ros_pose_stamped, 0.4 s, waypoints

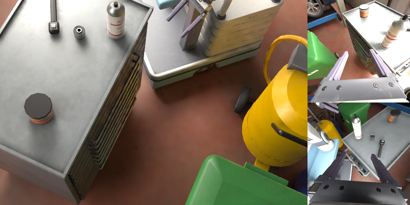R 618 -11 535, -12 73 -67, 99 0 -17, 80. L 387 453 448, 75 23 -63, 29 -96 0, 69. Camera 857 1172 1999, -18 -29 -94, -93 35 7
right_pose: {position: {x: 0.6180, y: -0.0113, z: 0.5349}, orientation: {x: -0.670, y: -0.622, z: -0.225, w: 0.337}}
right_gripper: {position: 0.0800}
left_pose: {position: {x: 0.3873, y: 0.4526, z: 0.4483}, orientation: {x: -0.892, y: -0.133, z: -0.428, w: 0.063}}
left_gripper: {position: 0.0690}

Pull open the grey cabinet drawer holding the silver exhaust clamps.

right_pose: {position: {x: 0.6179, y: -0.0110, z: 0.5351}, orientation: {x: -0.670, y: -0.622, z: -0.225, w: 0.336}}
left_pose: {position: {x: 0.4181, y: 0.4854, z: 0.3296}, orientation: {x: -0.866, y: -0.224, z: -0.441, w: -0.073}}
left_gripper: {position: 0.0560}
